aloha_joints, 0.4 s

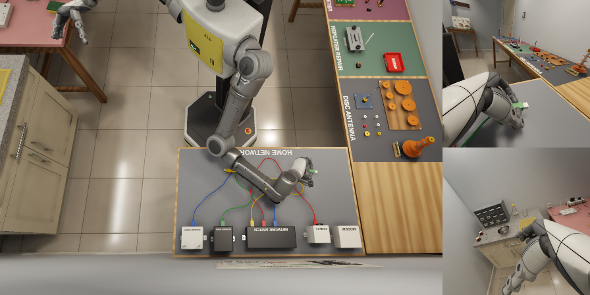R joints -35 109 60 135 -112 70 -40, 492 -338 435, 65 42 -63, 48 -87 -8, 104, tips 9 -10 133, 25 112 135, 7 113 135, -11 113 131. L joints 36 5 100 96 -87 -87 134, 79 659 53, -39 53 -75, 80 60 0, 1, tips 18 -38 122, 19 -63 123, 7 -48 68, -11 -46 60. Torso joints 732. Base. Camera 614 568 1277, -25 -22 -94, -71 71 2
[0.623, 0.096, 1.743, 1.678, -1.522, -1.517, 2.343, 0.01, 0.018, -0.038, 0.122, 0.019, -0.063, 0.123, 0.007, -0.048, 0.068, -0.011, -0.046, 0.060, -0.617, 1.898, 1.050, 2.348, -1.963, 1.223, -0.702, 1.00, 0.009, -0.010, 0.133, 0.025, 0.112, 0.135, 0.007, 0.113, 0.135, -0.011, 0.113, 0.131, 0.732, 0.000, 0.000, 0.000]

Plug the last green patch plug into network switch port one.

[0.658, -0.058, 1.674, 1.885, -1.417, -1.275, 2.019, 0.00, 0.019, -0.049, 0.118, 0.021, -0.054, 0.119, 0.007, -0.048, 0.068, -0.011, -0.046, 0.060, -0.617, 1.897, 1.050, 2.347, -1.961, 1.222, -0.705, 1.00, 0.009, -0.010, 0.133, 0.025, 0.112, 0.135, 0.007, 0.113, 0.135, -0.011, 0.113, 0.131, 0.731, 0.000, 0.000, 0.000]
